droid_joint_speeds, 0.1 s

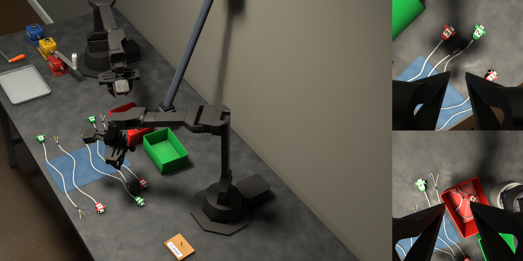R joints 74 10 91 3 82 3, 160 -86 154, -7 -3 -100, -94 33 5, 38. L joints 46 7 101 -1 74 3, 319 202 121, -3 4 -100, 69 73 1, 24. Camera 874 1291 1495, -45 -56 -70, -83 55 9

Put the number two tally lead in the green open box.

[-0.31, -0.62, 0.41, -0.22, 0.19, 0.43, 0.26, 0.22, 0.32, 0.18, 0.00, -0.49, -0.51, 0.63]
